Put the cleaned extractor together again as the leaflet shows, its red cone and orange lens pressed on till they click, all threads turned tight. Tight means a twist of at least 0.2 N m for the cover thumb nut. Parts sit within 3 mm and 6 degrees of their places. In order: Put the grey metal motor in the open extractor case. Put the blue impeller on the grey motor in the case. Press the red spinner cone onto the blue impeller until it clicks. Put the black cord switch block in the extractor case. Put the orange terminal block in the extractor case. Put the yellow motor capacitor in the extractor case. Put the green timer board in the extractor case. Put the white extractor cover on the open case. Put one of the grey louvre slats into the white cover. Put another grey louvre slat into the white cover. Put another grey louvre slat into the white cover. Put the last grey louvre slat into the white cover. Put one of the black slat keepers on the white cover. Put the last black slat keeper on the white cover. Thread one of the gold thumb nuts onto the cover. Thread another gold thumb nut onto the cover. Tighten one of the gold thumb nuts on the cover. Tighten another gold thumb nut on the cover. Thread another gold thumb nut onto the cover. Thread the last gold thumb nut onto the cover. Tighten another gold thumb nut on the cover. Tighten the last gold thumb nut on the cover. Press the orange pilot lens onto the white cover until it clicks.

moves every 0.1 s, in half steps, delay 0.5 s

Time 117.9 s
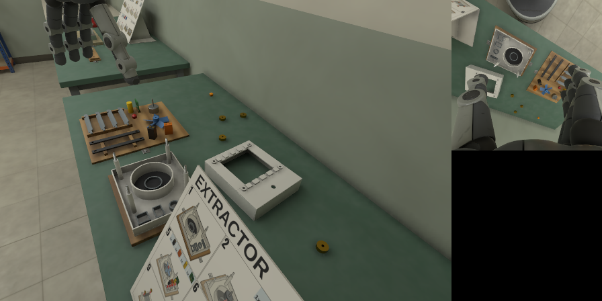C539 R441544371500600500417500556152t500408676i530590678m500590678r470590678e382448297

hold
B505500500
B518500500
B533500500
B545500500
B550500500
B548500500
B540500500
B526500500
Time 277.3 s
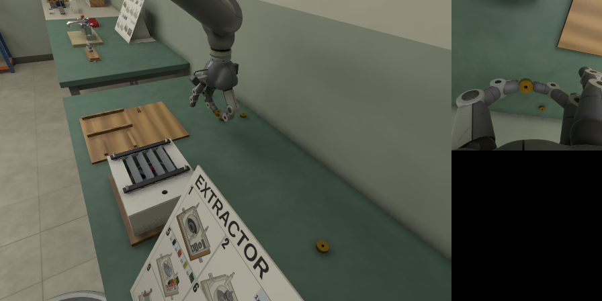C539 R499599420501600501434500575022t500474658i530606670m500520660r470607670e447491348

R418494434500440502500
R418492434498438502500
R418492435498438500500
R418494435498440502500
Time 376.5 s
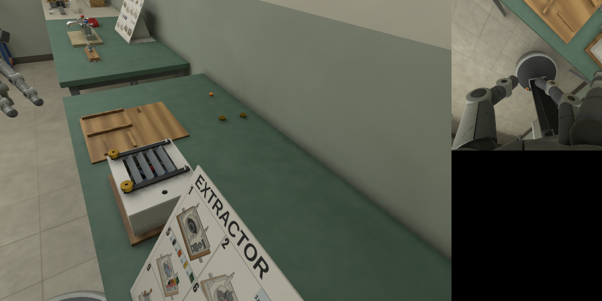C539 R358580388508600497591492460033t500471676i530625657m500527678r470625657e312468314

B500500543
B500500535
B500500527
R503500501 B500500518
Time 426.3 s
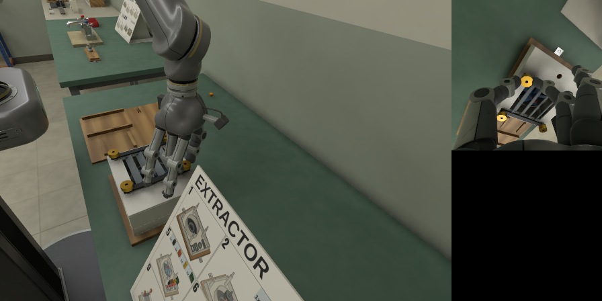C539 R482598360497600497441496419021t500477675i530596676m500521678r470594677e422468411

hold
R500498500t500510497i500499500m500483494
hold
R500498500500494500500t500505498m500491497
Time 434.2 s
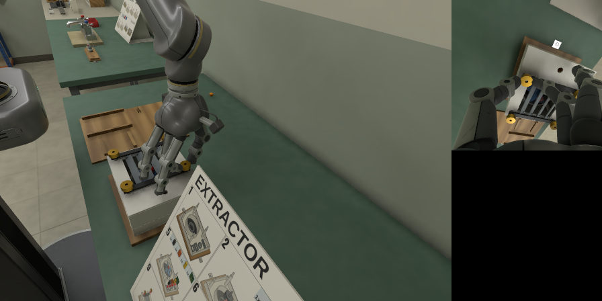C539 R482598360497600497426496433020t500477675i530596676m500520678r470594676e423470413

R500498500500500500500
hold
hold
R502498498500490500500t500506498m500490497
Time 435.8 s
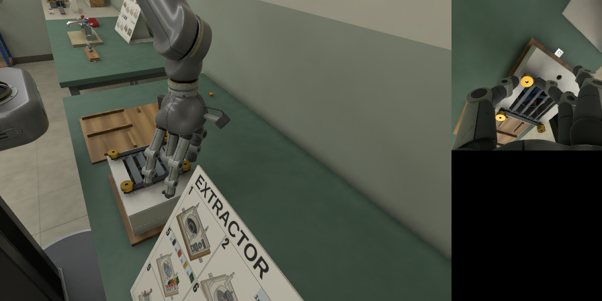C539 R482598360498600496462495408031t500472675i530599674m500526678r470598674e422468410

R498498500502396500500
R498500498500396500500i500502498
R498500498500396500500
R500500500500396500500
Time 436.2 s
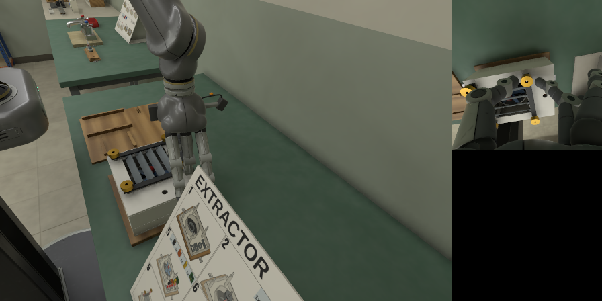C539 R482598360502600495541495409032t500472675i530619662m500527678r470620661e419460397

R500500498500396500500e502494466
R500498500500394502500
R500498500500394502500
R500500498502396500500
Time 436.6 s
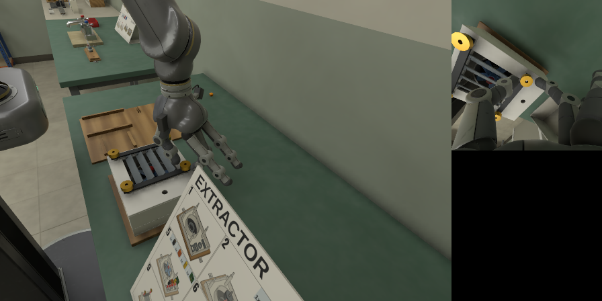C539 R482598360504600498590495458032t500471675i530624658m500527678r470625657e418455385

R500500498502396500500
R502500500500396500500
R502500500500396500500
R500500500500394500500
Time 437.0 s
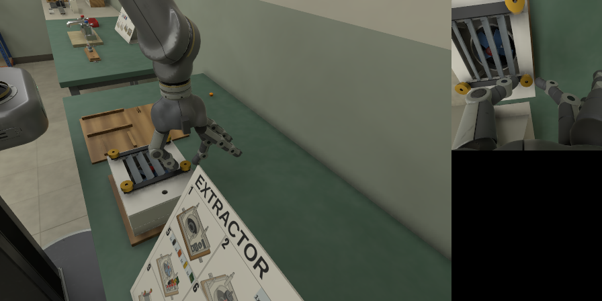C539 R482598360504600501589496546032t500471675i530624657m500527678r470624657e418453377

R500500498500394500500
R500500500500396500500
R500502502500396502500
R502502500500394502500
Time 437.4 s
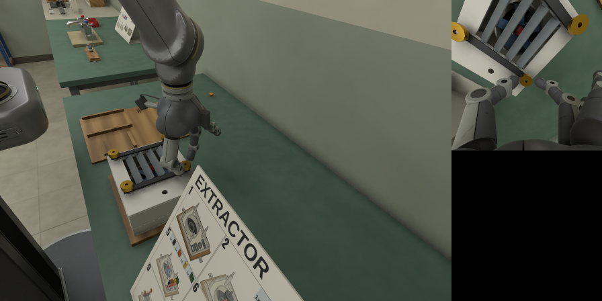C539 R482598360502600504537496593032t500471675i530624657m500527678r470624657e418453369

R502502500500402500500
R500502500500442500500
R500500500500482500500
R500500502
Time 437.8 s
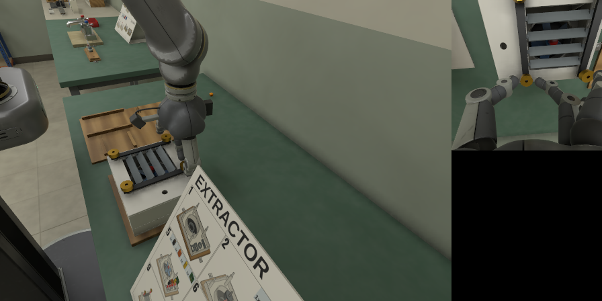C539 R482598360498600503449496586032t500471675i530624657m500527678r470624657e419454363

hold
R500500500t500503500m500497500
Rt500504500m500496500
R500500500
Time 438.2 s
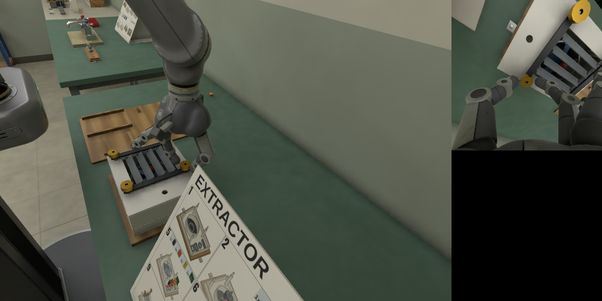C539 R482598360496600501411496546032t500471675i530624657m500527678r470624657e420454359

Rt500504500m500496500
Rt500504500m500496500
Rt500499500m500501500
Rt500503499i500498502m500493498r500499501
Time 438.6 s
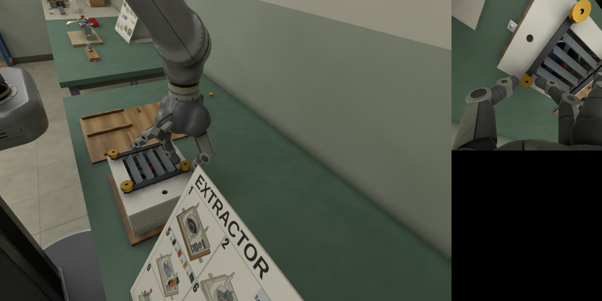C539 R482598360496600501411496545030t500472675i530624657m500526678r470624657e420454359

Rt500508497i500494505m500485495r500495504
R500500500500506500500t500513495i500493506m500480492r500491507
R500500500500544500500t500512496i500492506r500492507
R500500498500586500500t500513496i500492506m500481493r500492506
R500498498500606500500i500492506r500492506e495496526
R500498500500608500500i500492505r500492505
R498500500500606498500i500492505r500492505
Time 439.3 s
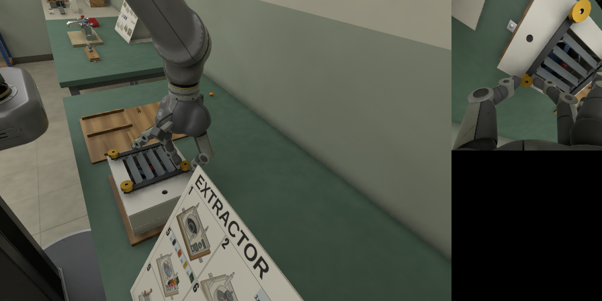C539 R482598360496600501411496545023t500476675i530623659m500522678r470623659e420454359

R498500500500606498500i500492505r500492505
R498500500500606500500i500492505r500492505
R498500500500606500500i500492505
R498500502500608500500i500492504
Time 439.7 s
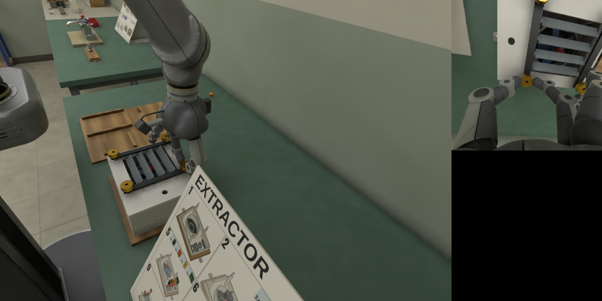C539 R482598360497600503447496585021t500477675i530613666m500521677r470613667e420454362

R498500502500608500500
R500500502500606500500
R500500502500606500500i500497501e499504542
R500500502500606500500
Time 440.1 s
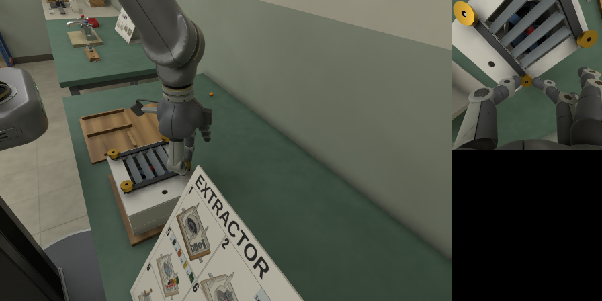C539 R482598360501600504526496596021t500477675i530604672m500521677r470603673e419453368

R500500502500606500500
R500500502500608500500
R500500502500606500500
R502498502500606500500
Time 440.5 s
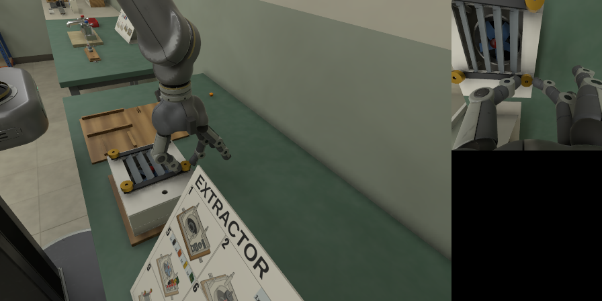C539 R482598360504600502589496546021t500477675i530596676m500521677r470600675e418453374

R502500502500606500500e507520561
R502500502498606500500
R502500502498608500500
R502500500500606500500
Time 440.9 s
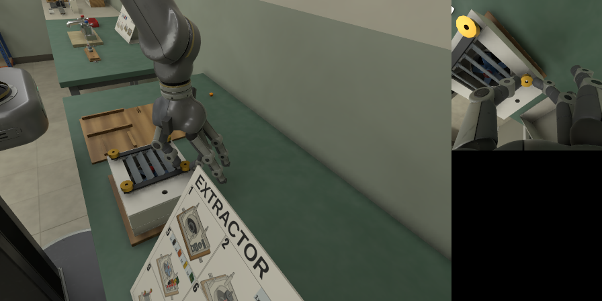C539 R482598360504600498594496466021t500477675i530594676m500521677r470600675e418455384

R502500500500606500500
R502500500500606500500
R502500500498606500500
R500500500500608500500
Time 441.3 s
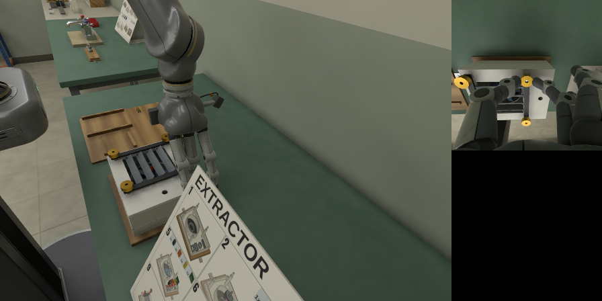C539 R482598360501600496539496408021t500477675i530594676m500521678r470600675e420460397

R500500500500606500500
R500500498500606500500
R500500498500600500500
R500500498500562500500
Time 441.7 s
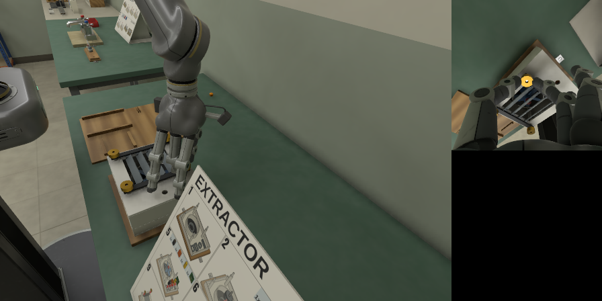C539 R482598360498600496469496405021t500477675i530594676m500521678r470600675e422467409

hold
hold
hold
R500498500
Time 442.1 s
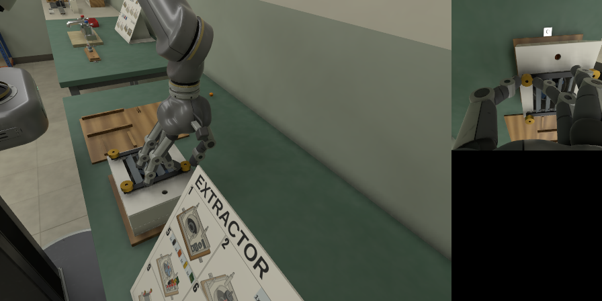C539 R482598360496600499406496467021t500477675i530594676m500521678r470600675e425478421

Rt500509497m500485495
R500498500500494500500t500503499m500495498
R500498500500480500500t500499500m500501500
R500498500500450500500t500498500m500502500
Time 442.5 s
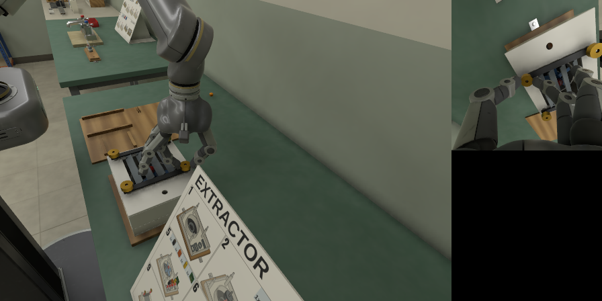C539 R482598360496600500400496494021t500477675i530594676m500521678r470600675e427482424

R500498500500424500500t500497500m500503500
R498498500500412500500t500496500
R498500500500408500500t500497500
R500500502500408500500i500510495m500502500r500508495
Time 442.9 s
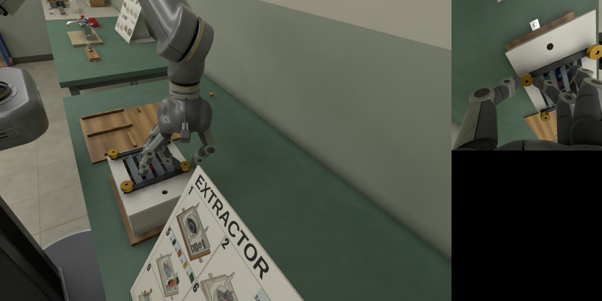C539 R482598360495600500401495490022t500477675i530594676m500522678r470600675e426482424

R500500502500408500500t500498500i500519489r500514491
R500500500498408500500i500520489r500518487
R498500500498410500500i500519487r500514490
R498504502496410500500i500513490r500512491
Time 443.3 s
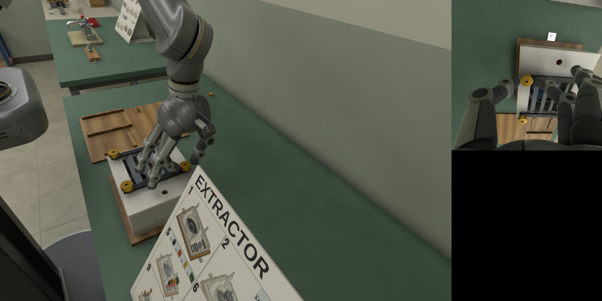C539 R482598360496600497423495437029t500473676i530594676m500525678r470600675e424474417

R498506502494416499500i500509493r500508494
R500504500494448499500i500506496
Rr500502498
hold
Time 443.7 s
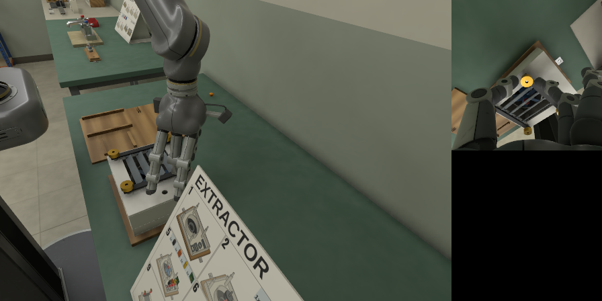C539 R482598360499600495483495402032t500471676i530613666m500527678r470614665e422465407

hold
Rt500504500i500501499m500495500
hold
Rt500504500m500495500
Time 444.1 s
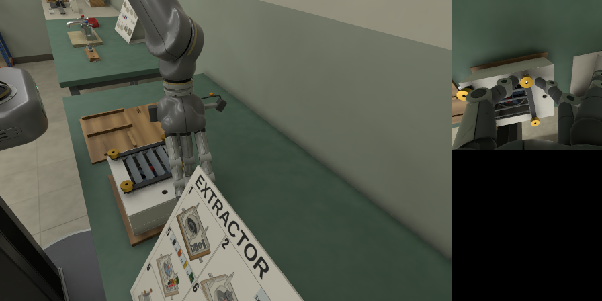C539 R482599360503600491532491406032t500471676i530625657m500527678r470624658e419461400

Rt500504500m500495500
Rt500504500m500498500
Rt500501500m500498499
Rt500507498i500499500m500487495r500501499
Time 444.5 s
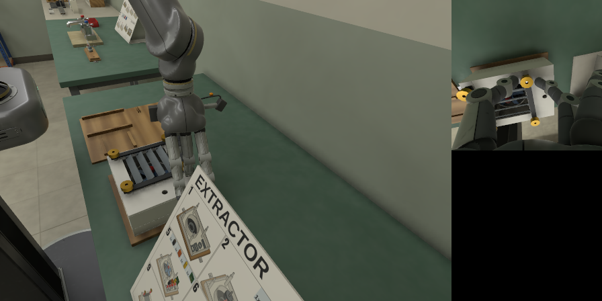C539 R482599360503600491531491405029t500472676i530623658m500525678r470622659e419461400

Rt500514494i500496503m500475489r500497502
R500500500500506500500t500520492i500493506m500468485r500493506
R500500502500538500500i500493505r500492506
R500498502500572500500t500520492i500495504m500469486r500494505
R502498502500588500500i500495503r500495504
R502498500500592500500t500519492i500494504r500494504
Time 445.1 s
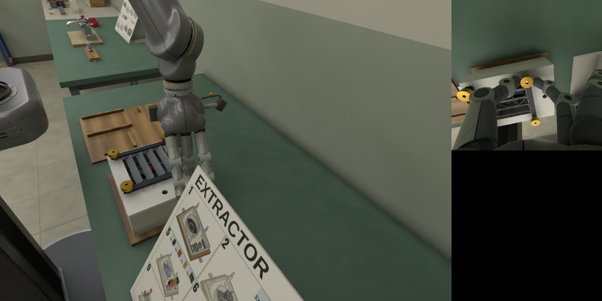C539 R482599360503600491531491405023t500476676i530622659m500522678r470622659e419461400

R500498500500592500500r500496503
R502500500500584500500i500494503r500498501
R500500502500552500500
R495500505500518500500i500496502
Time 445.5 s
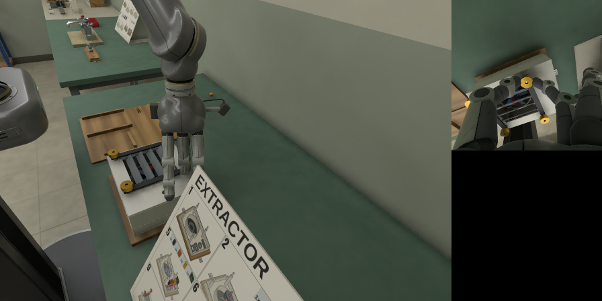C539 R482599360500600491503491400020t500477675i530612667m500520678r470612667e420464405

R495500505t500518493i500494503
hold
hold
R496500504500512500500i500496502m500468485
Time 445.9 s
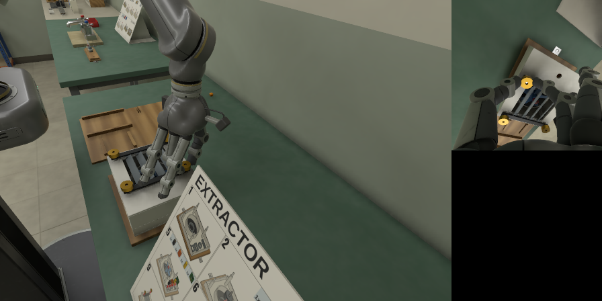C539 R483599360495600493440491420019t500478675i530606671m500521678r470606672e424472415

R496500504500524500500
R498500504500526502500
R498500504502524502500
R498500502502516500500
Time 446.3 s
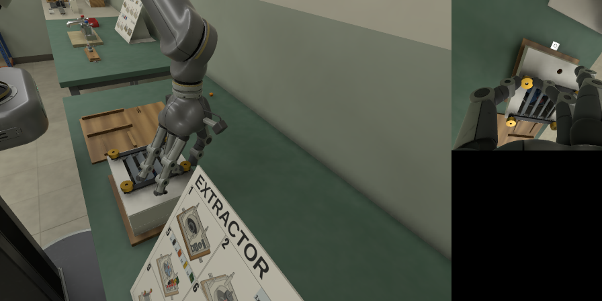C539 R483599360495600493434491426019t500478675i530599674m500521678r470603673e424474417

hold
hold
hold
hold
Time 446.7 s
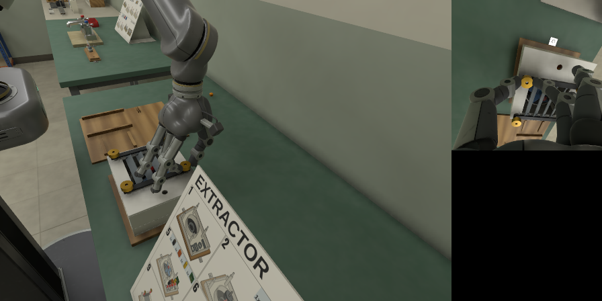C539 R483599360494600494425491434020t500478675i530596676m500521678r470603674e425476419

Rt500509497m500483494r500503498
R498498504t500501500m500499500r500501500
R498496504t500498500m500501500
R500494502500498500500t500497500m500502500
R498476502500490500500t500496499m500503499
R498462504500476500500t500495500i500508496m500504499r500506496
R493470511500442500500t500496500i500517490r500513491
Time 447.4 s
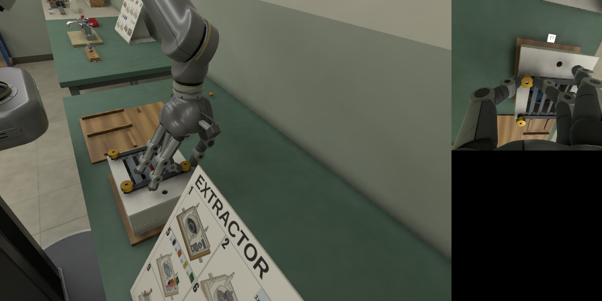C539 R483599360493600495420491441020t500478675i530596676m500521678r470603674e426476419

R488486517500408500500i500517490r500513491
R486494518500394500500i500516489r500512491
R486498518500392500500t500499501i500514489r500510491
R488500519502390500500i500511491r500508493
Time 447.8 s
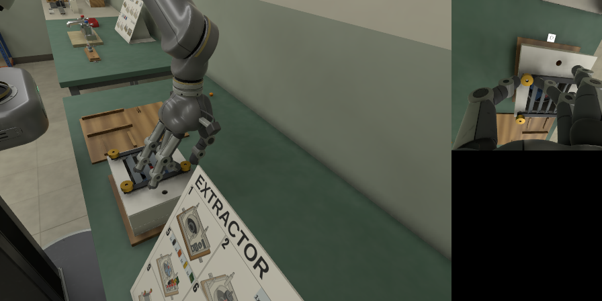C539 R482597361493600495421491439026t500475675i530596676m500524678r470603673e424475418

R488498519502390502500
R488498519500392500500i500504497
R486500518500392500500
R488498519502392502500
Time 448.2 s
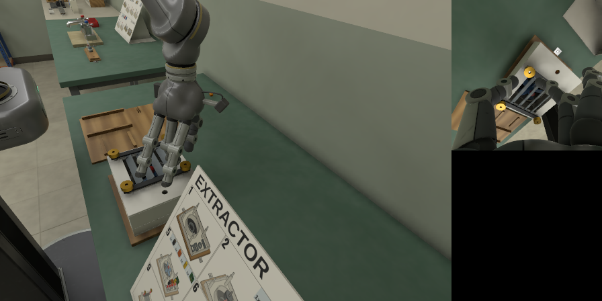C539 R480592364498600492471492405033t500471675i530613666m500528678r470616664e415463411

R488498519502392502500
R488500517502394500500
R488500519500396500500
R488498519500398502500
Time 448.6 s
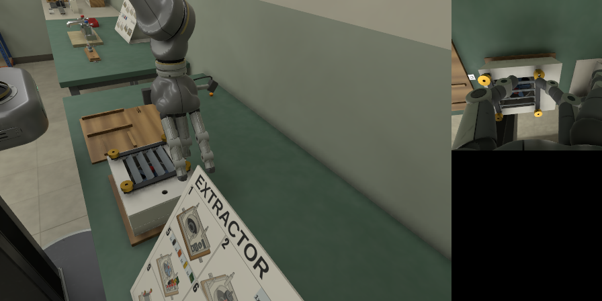C539 R478592368504600493552492415034t500470676i530624657m500528678r470624657e409454397

R488498517500398502500
R490498517500396502500
R490500517500396502500
R490500517500396502500
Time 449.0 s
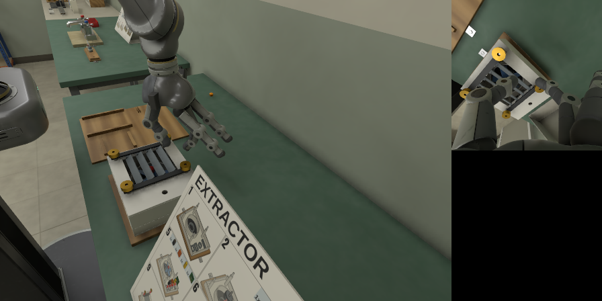C539 R475592372507600499598493482034t500470676i530625657m500528678r470624657e406449385

R490500517500396502500e503500492
R490500519500396502500e502500496
R487500521500394502500
R490498519500392500500
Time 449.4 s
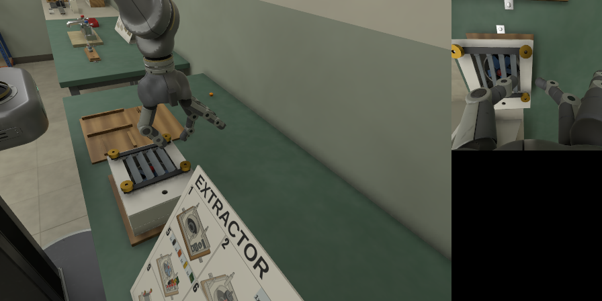C539 R473592376506600502587494549034t500470676i530625657m500528678r470624657e404448379

R490498519500390500500
R490500519500392500500
R490500519500394500500
R490500517500408500500
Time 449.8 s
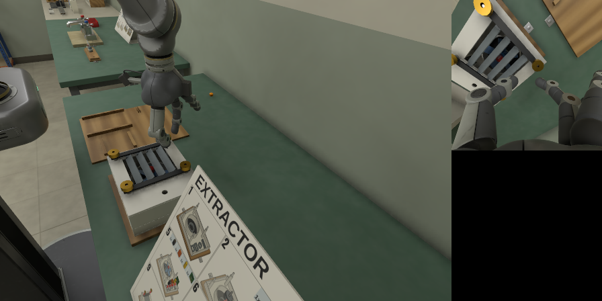C539 R470592380501600505515495599034t500470676i530625657m500528678r470624657e405448376

R492502513500432500500
R495504507500456500500
R498504504500476500500
R498504502500490500500
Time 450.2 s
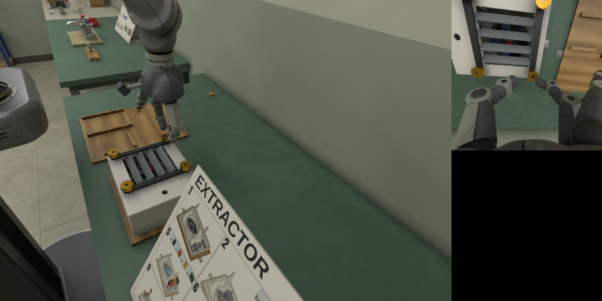C539 R467592384497600504437495577034t500470676i530625657m500528678r470624657e405448374

hold
R500502500500500500500
hold
hold
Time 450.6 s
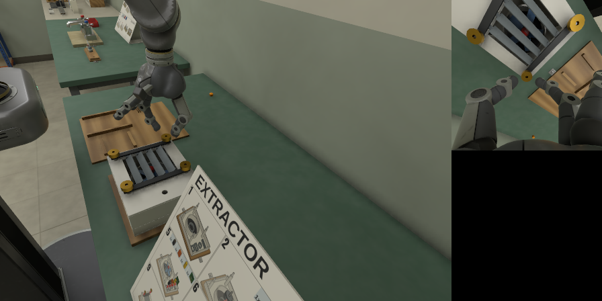C539 R466592387496600501405496532034t500470676i530625657m500528678r470624657e406448374

R500502500
R500508500
R500518500
R500522500
